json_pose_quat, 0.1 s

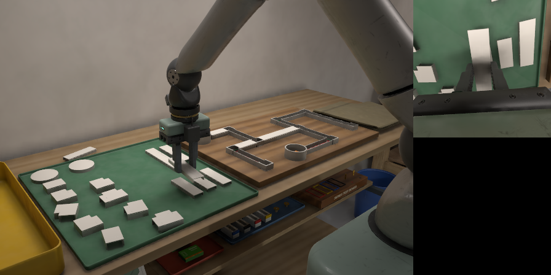R 518 157 74, 0 0 -100, -13 -99 0, 29. Camera -166 642 477, 72 -58 -37, -63 -78 1
{"arm": {"position": [0.518, 0.157, 0.074], "rotation": [0.000, -0.998, 0.067, -0.002], "gripper": 0.029}}

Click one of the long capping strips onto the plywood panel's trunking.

{"arm": {"position": [0.511, 0.108, 0.085], "rotation": [0.001, -0.990, 0.144, 0.000], "gripper": 0.020}}
